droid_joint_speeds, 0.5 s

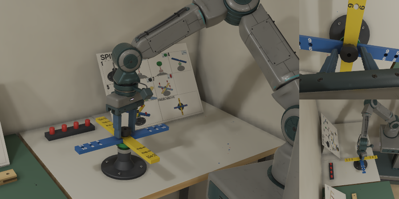R joints -8 44 62 104 -45 61 -118, 372 389 126, 1 -1 -100, -44 90 -1, 48. Torso joints 484. Camera -607 749 641, 85 -38 -37, -39 -92 5

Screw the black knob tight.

[0.01, 0.01, 0.01, -0.01, 0.00, 0.01, -0.05, 0.92, 0.000]
